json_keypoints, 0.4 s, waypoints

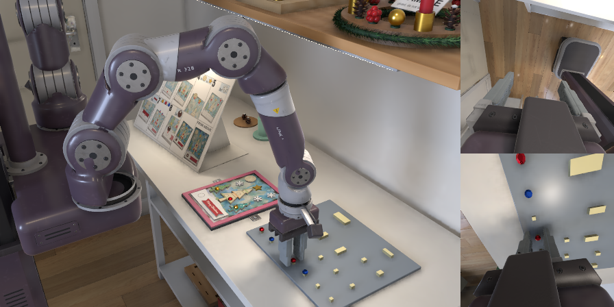R 395 -338 808, 0 1 -100, 100 1 0, 26. L 110 447 902, 0 -1 -100, 0 -100 1, 94. Base. Camera -91 -960 1495, 42 77 -48, 87 -49 -3
{"right": {"points": [395.2, -339.0, 927.9, 372.3, -338.2, 807.8, 418.3, -338.0, 807.9]}, "left": {"points": [109.6, 448.5, 1021.5, 109.5, 390.4, 902.0, 109.5, 504.4, 901.0]}, "base": [0.0, 0.0, 0.000]}

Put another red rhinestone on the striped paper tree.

{"right": {"points": [395.2, -339.0, 931.9, 385.3, -338.2, 811.9, 405.3, -338.0, 811.9]}, "left": {"points": [109.9, 447.9, 1021.3, 109.8, 390.9, 901.3, 109.8, 504.9, 901.3]}, "base": [0.1, 0.0, 0.001]}
